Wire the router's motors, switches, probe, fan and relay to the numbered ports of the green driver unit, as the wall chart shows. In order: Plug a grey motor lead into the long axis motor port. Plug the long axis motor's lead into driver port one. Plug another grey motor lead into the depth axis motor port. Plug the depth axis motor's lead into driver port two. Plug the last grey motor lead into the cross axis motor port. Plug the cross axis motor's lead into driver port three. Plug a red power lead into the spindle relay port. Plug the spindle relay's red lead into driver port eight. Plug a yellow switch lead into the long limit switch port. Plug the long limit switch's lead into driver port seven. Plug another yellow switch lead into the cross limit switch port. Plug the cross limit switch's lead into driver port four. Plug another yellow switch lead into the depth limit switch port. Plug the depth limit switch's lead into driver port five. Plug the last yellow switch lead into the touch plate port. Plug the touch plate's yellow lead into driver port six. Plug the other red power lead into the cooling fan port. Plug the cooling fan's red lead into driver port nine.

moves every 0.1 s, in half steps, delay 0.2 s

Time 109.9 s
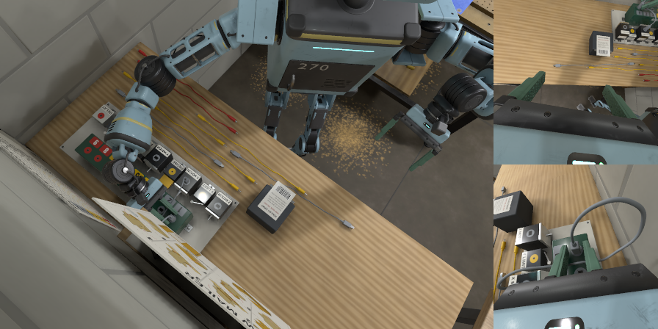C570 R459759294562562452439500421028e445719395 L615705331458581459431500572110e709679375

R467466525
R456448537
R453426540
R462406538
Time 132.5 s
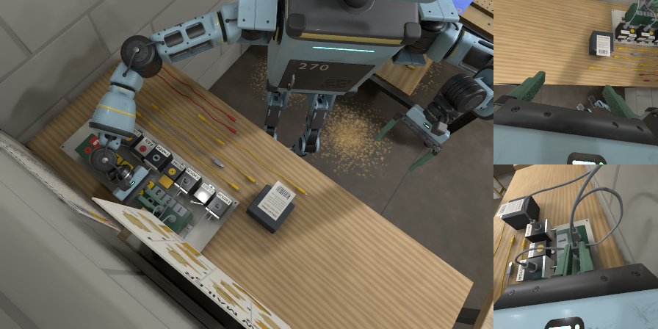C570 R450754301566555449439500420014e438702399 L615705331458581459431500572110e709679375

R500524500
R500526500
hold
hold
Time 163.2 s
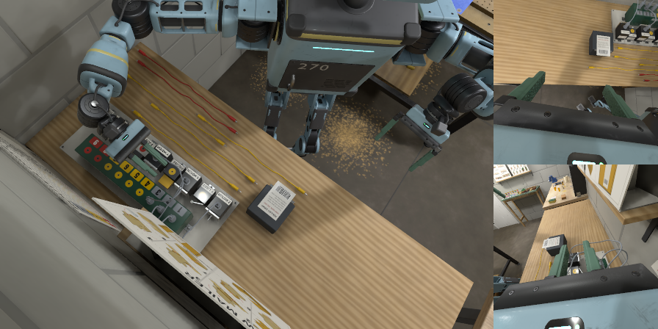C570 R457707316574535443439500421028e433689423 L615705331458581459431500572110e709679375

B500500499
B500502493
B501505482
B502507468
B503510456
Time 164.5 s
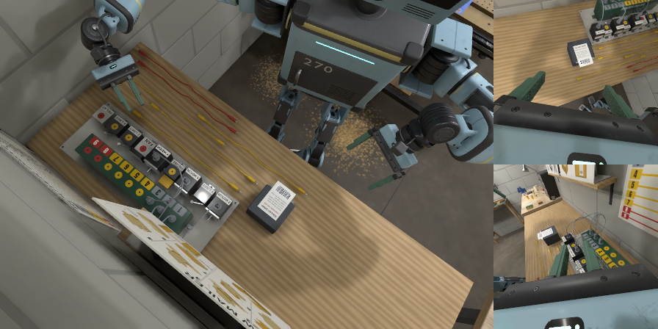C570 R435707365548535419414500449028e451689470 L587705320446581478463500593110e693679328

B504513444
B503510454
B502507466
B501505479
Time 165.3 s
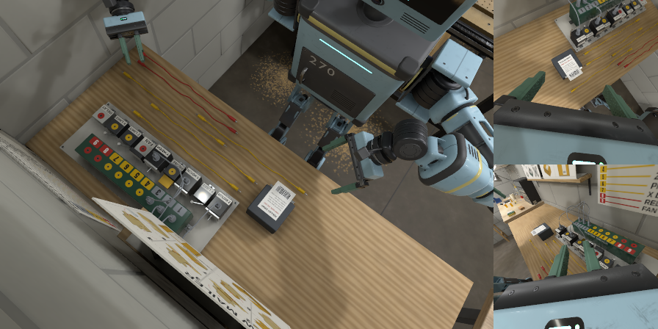C570 R432707398527535410404500471028e475689499 L568705318442581492487500599110e670679298

hold
hold
R511510490507504487497
R521524480517506473500
R531534473525510463500
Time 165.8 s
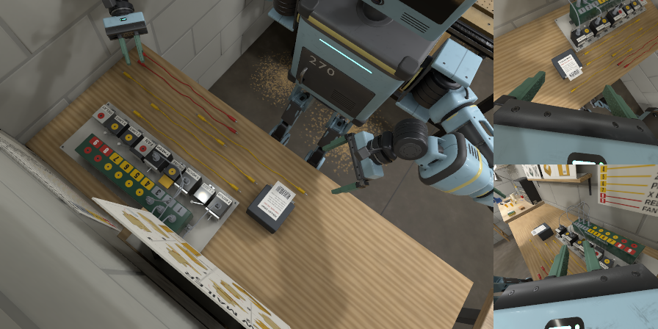C570 R432707398527535410404500471028e474689499 L568705318442581492486500599110e671679298

R538540468532514454500
R540542469534516453500
R544542469536516453500
R546542472536518453500
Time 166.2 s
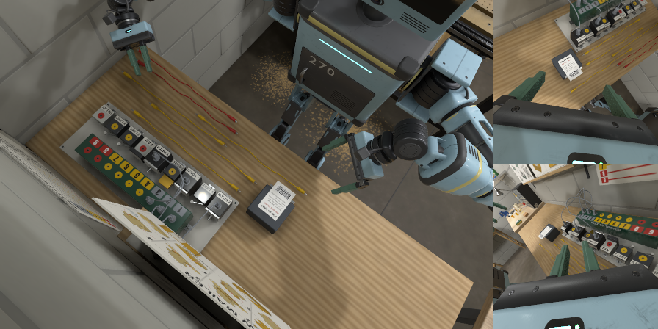C570 R438714392531543415407530481025e473689497 L568705318442581492486500599110e671679298

R547542474535520455500
R549542475537522457500
R551542477539524458500
R552542480538524460500
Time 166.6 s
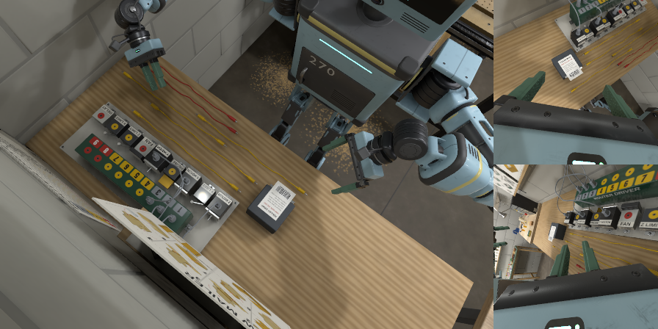C570 R448723386537552423423563506025e470691492 L568705318442581492486500599110e671679298

R554544482538526460500
R555544484540528462500
R557544487539528464500
R558544489539530464500
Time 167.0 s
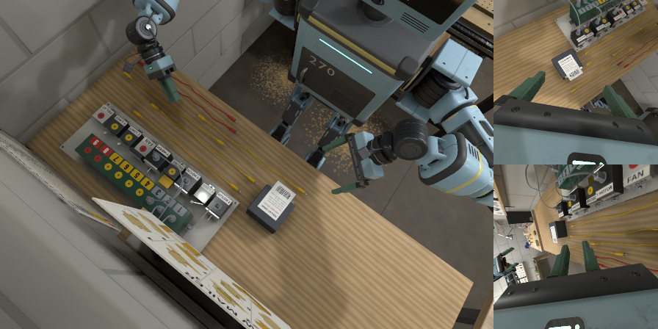C570 R460733381542561433449577538025e468693488 L568705318442581492486500599110e671679298

R558548491541532467500e491500479
R559546494540532469500
R559546496540534469500
R560548498540536470500
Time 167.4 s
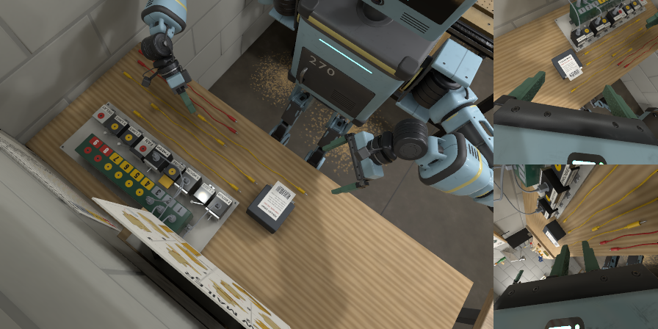C570 R473743378545568443482570569025e467694484 L568705318442581492486500599110e671680298

R562548500541536473500
R563548505541538473500
R562548507541540475500
R564546509539540474500
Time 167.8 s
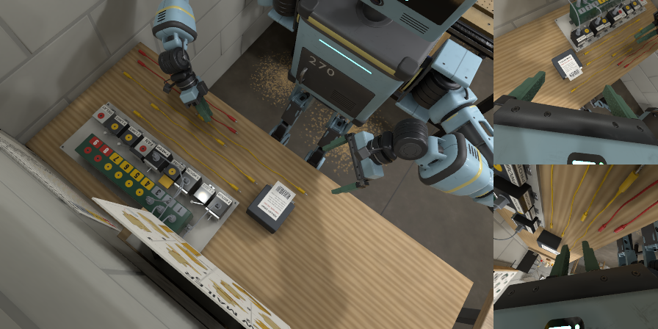C570 R484752378547573451512549586025e465695479 L568705318442581492486500599110e671680298

R561542511539538476500
R549536510531530483500
R535528506522524487500
R519516505512512493500
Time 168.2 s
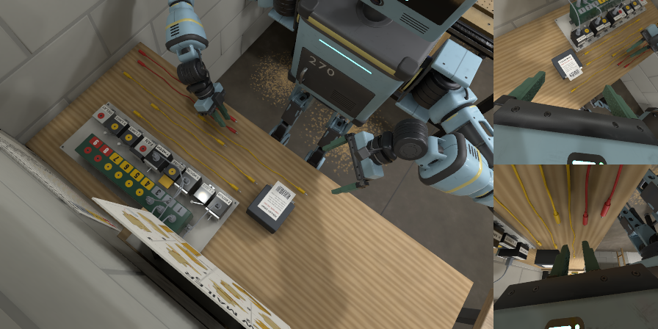C570 R500764380550578462548512587025e464698474 L568705318442581492486500599110e671680298

hold
hold
R498500500500500500500
hold
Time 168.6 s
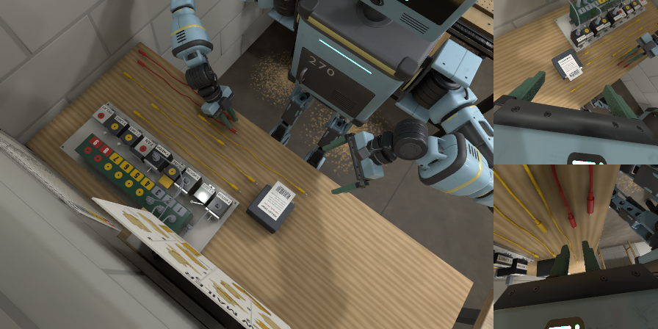C570 R505768381550579465557500582025e463699472 L568705318442581492486500599110e671680298

R500500500
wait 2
R502538500
R504572501500498500500
R504570501e498518475
R500548500e500512484
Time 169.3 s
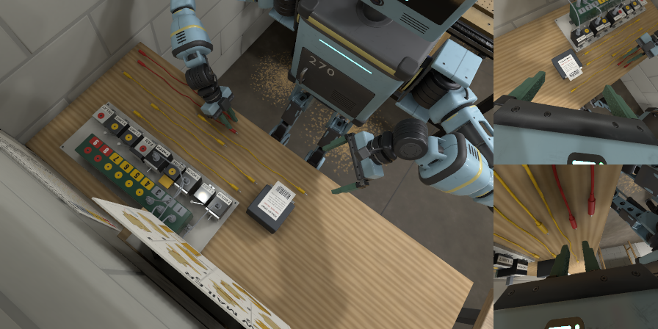C570 R505771380550579464558500582025e463700471 L568705318442581492486500599110e671680298

R500528500
R501518502
R500508500
R500508500502500500475
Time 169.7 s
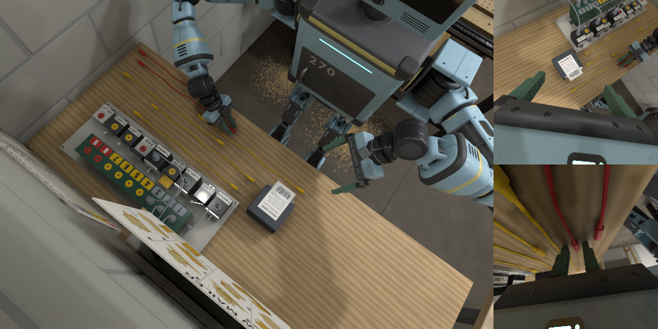C570 R505783381551579465557500582025e463704467 L568705318442581492486500599110e671679298

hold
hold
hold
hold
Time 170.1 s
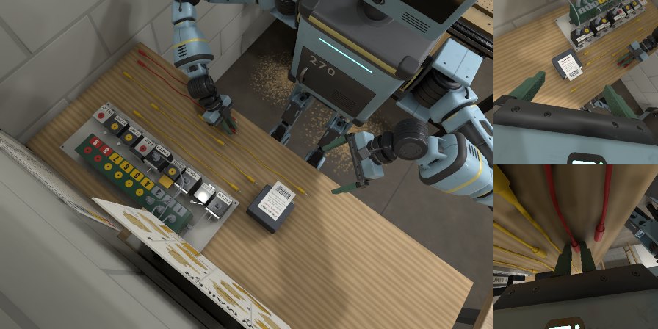C570 R505783380551579465557500582012e463704467 L568705318442581492486500599110e671679298

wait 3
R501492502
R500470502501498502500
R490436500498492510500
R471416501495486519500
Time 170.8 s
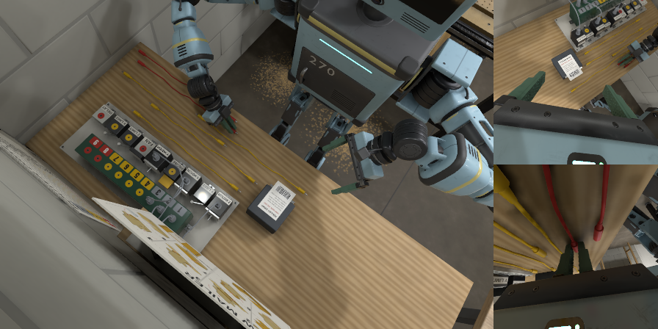C570 R505781381551579465557500582011e463704467 L568705318442581492486500599110e671680298

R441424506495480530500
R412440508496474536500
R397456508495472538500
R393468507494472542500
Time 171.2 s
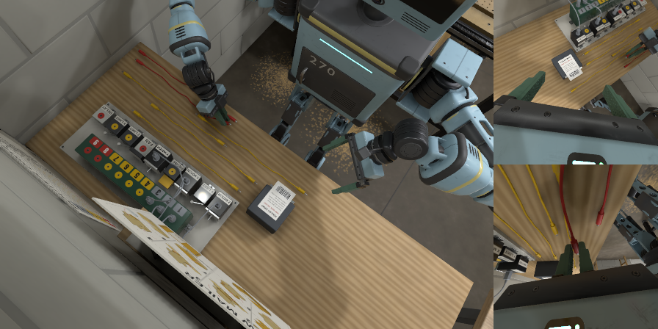C570 R498767381542585467548510587013e463697472 L568705318442581492486500599110e671679298

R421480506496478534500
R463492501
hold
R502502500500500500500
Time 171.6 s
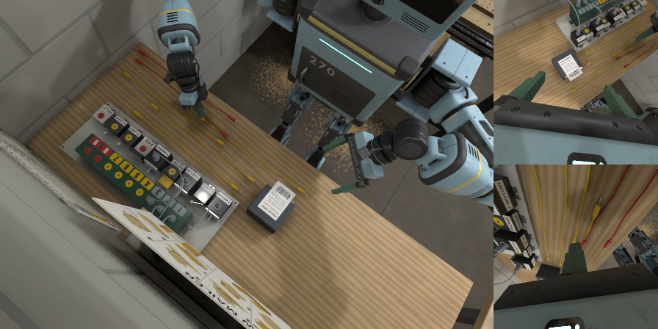C570 R477759383523593470525524594000e464693475 L568705318442581492486500599110e671679298

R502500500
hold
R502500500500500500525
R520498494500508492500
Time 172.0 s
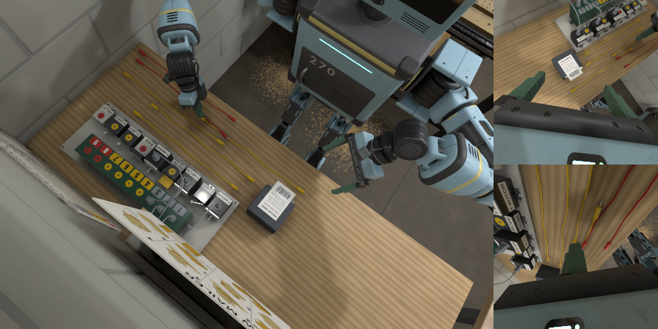C570 R477759383522593470524524594000e464693475 L568705318442581492486500599110e671679298

R543496485502520482500
R563496478503530472500
R572498474503538464500
R570510476502542459500
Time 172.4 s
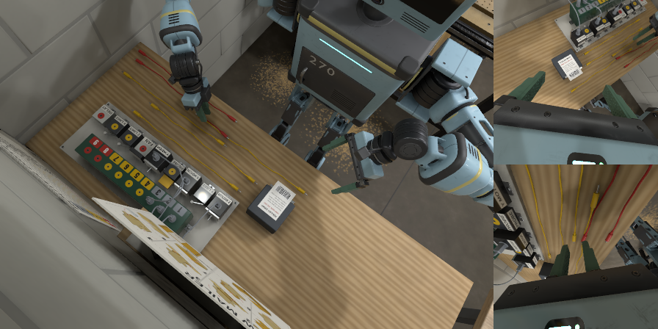C570 R483758381527591469535521591025e463693474 L568705318442581492486500599110e671679298

R561526478502542459500
R538542487501532469500
R515548495500520482500
R502534499500510492500
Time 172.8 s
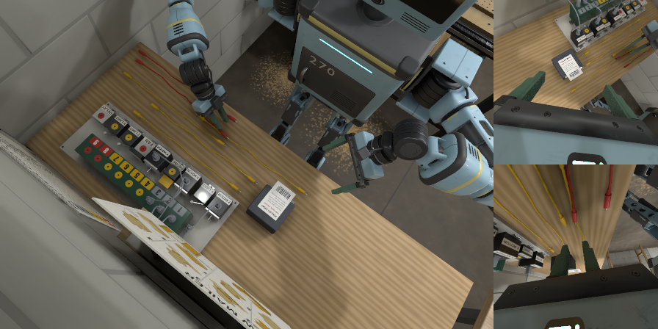C570 R496761376541582461562506578025e463697472 L568705318442581492486500599110e671679298

R500514500
R500502500500500500500
hold
hold
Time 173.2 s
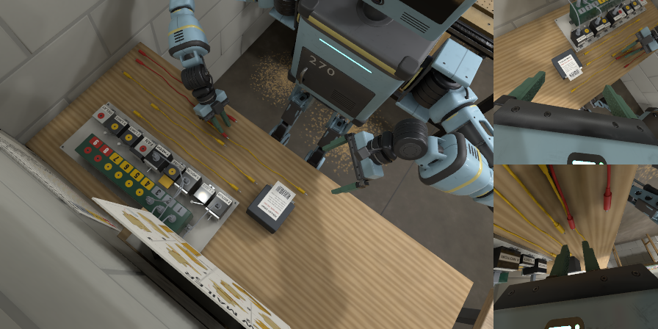C570 R498768375544579457570500571025e463700472 L568705318442581492486500599110e671679298

R498534501500504500500
R496566501500506500500e499516485
R498564501
R498540500
R500526500
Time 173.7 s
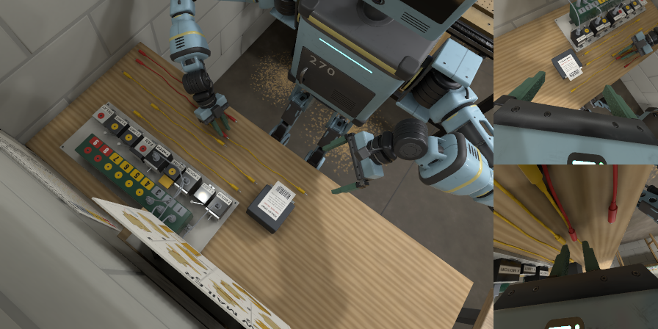C570 R497777376543579456572500570025e463702470 L568705318442581492486500599110e671679298

R500518500
hold
hold
hold
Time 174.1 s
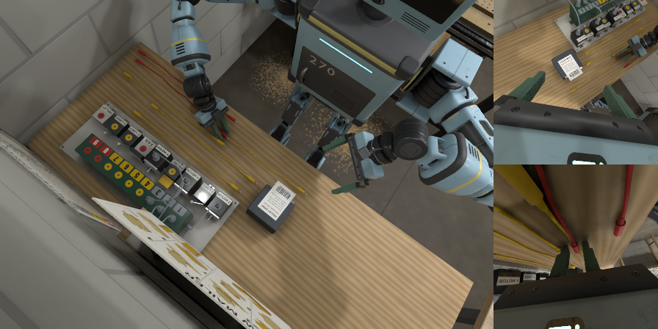C570 R497782376543579456572500570025e463704468 L568705318442581492486500599110e671679298

R500500500500500500475
hold
hold
hold
hold
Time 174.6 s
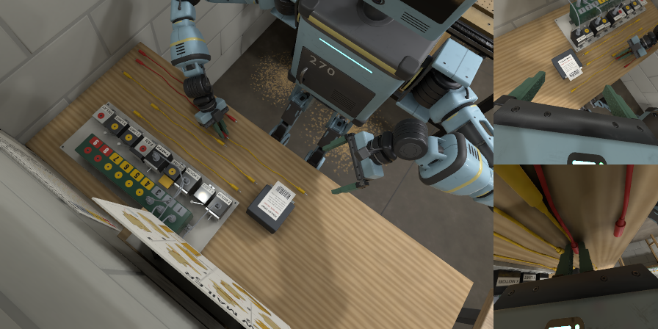C570 R497782376543579456572500570012e463704468 L568705318442581492486500599110e671679298

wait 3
R500484500
R498462500500500502500
R488434499493494511500
R473416500485486521500
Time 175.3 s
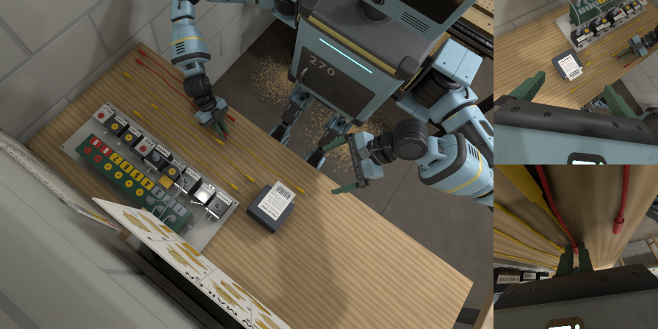C570 R497780375543579456572500570011e463704469 L568705318442581492486500599110e671679298

R445424505478482530500
R418440507475478535500
R406456506476476540500
R404468506477474544500
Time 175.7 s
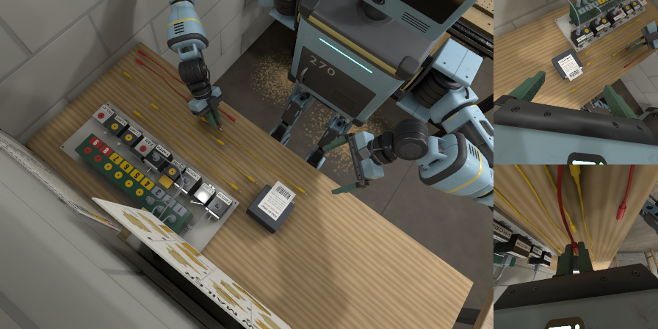C570 R488764376533580449562522575011e464698476 L568705318442581492486500599110e671679298

R405476508481474547500
R407478509483474547500
R410482507484474548500
R409486509486476550500
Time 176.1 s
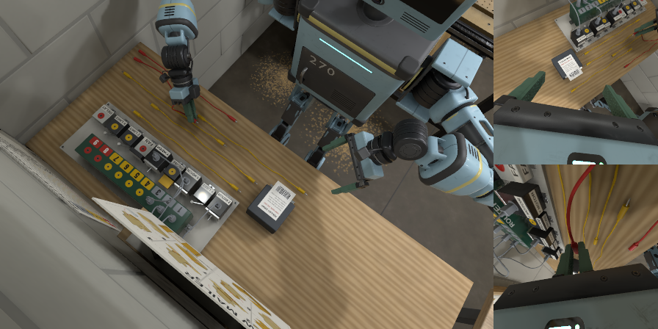C570 R467757378517579442534551579011e467695484 L568705318442581492486500599110e671679298

R409490509490476551500
R409488509494474552500
R410490507496476552500
R409494509498476553500
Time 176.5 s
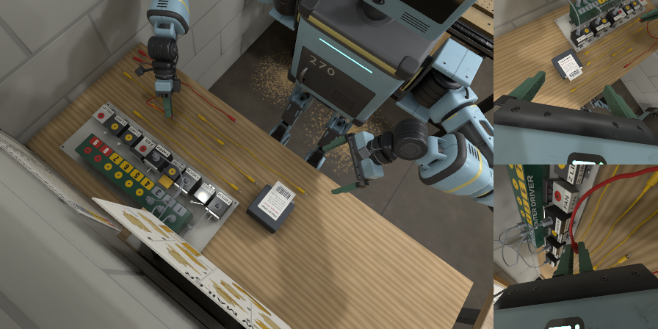C570 R447753380499577436496564577011e468694487 L568705318442581492486500599110e671679298

R409494509502476552500
R409496511504478552500
R405498512506478553500e495498488
R403500512508480553500e492498482
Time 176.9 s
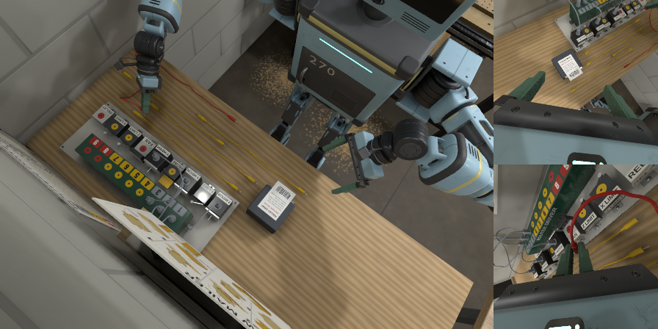C570 R427752382482573434458555572011e468694487 L568705318442581492486500599110e671679298

R399500511510480552500
R398506515513482548500
R396514514516484547500
R400522513515486543500
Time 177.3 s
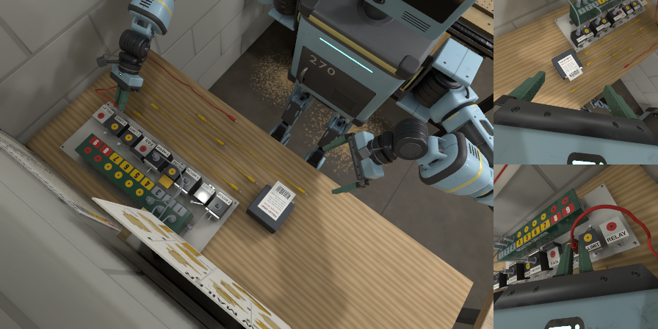C570 R406752384464567434430528566011e467694483 L568705318442581492486500599110e671679298

R430538508511492529500
R462546505506496516500
R485540503502498507500
R498526501
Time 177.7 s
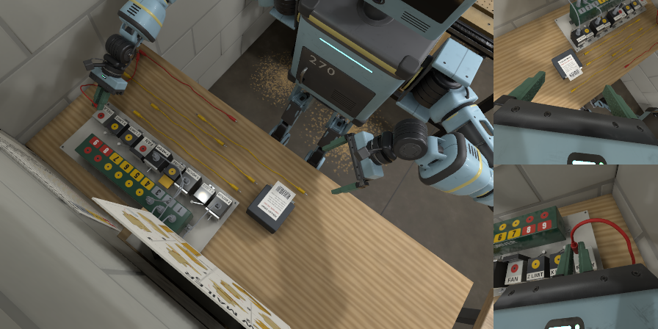C570 R388758386453562437421502561011e464698475 L568705318442581492486500599110e671679298

R500512500
R500504500500500500500
hold
hold
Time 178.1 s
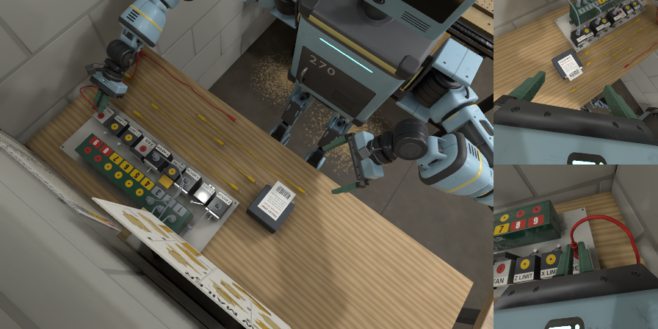C570 R387763387452561437420500561011e464701473 L568705318442581492486500599110e671679298

hold
hold
R500508498497500503500
R500514498493502504500
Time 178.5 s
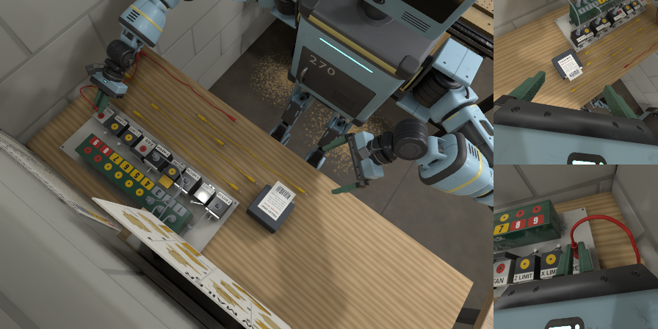C570 R387763387452561437420500560011e464701472 L568705318442581492486500599110e671679298

R500516498495502505500
R499512498
R500512498
R500512500
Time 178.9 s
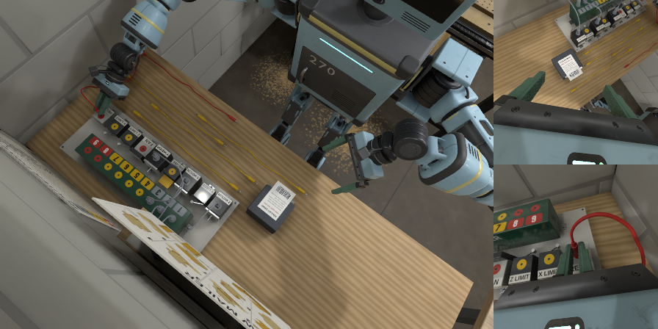C570 R387766386450558435421500561011e464702472 L568705318442581492486500599110e671679298

R500512500
R500512500
hold
hold
